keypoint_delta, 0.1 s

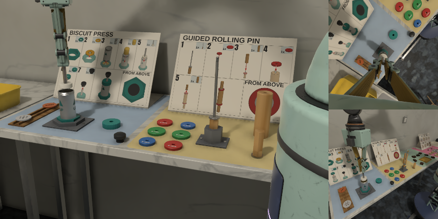R -318 200 1051, 0 100 0, 18 0 -98, 11. Base. Camera 419, 0 33 94, 100 0 0

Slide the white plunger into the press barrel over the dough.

R500518501502500495500500504 B500500500
